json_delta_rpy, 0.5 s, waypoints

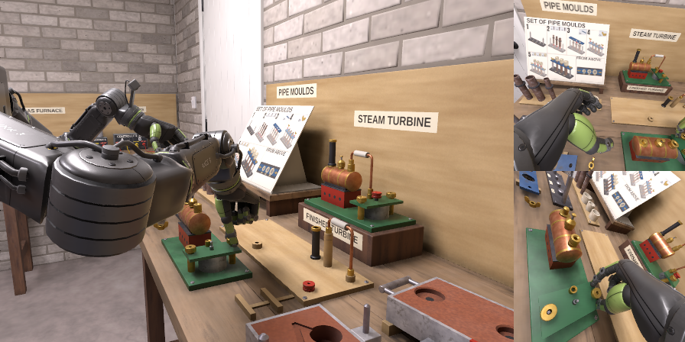R 504 -119 921, 0 0 -100, 70 72 0, 6, tips 1 32 125, 29 61 126, 6 45 68, -10 42 61, -21 40 54. L 457 189 1058, 23 -60 -77, -93 -36 0, 62, tips 15 -8 124, 21 -85 125, 4 -86 126, -13 -86 122, -28 -88 109. Camera 252 -819 1196, 40 90 -18, 91 -41 -1

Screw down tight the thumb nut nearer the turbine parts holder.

{"right": {"position": {"x": 0.1, "y": 0.3, "z": 0.1}, "grip": 0.00, "thumb": {"thumb_x": 10.0, "thumb_y": 10.6, "thumb_z": -1.0}, "index": {"index_x": -5.6, "index_y": -11.5, "index_z": -2.7}, "middle": {"middle_x": 0.0, "middle_y": 0.0, "middle_z": 1.4}, "ring": {"ring_x": -0.1, "ring_y": -0.1, "ring_z": 0.4}, "little": {"little_x": 0.0, "little_y": -0.1, "little_z": 0.3}}, "left": {"position": {"x": -0.2, "y": 0.1, "z": 0.1}, "thumb": {"thumb_x": 0.1, "thumb_y": 0.3, "thumb_z": 0.0}, "index": {"index_x": 0.0, "index_y": -0.2, "index_z": 0.0}, "middle": {"middle_x": 0.1, "middle_y": -0.8, "middle_z": 0.0}, "ring": {"ring_x": 0.0, "ring_y": -0.9, "ring_z": 0.0}, "little": {"little_x": 0.1, "little_y": 0.5, "little_z": 0.1}}}
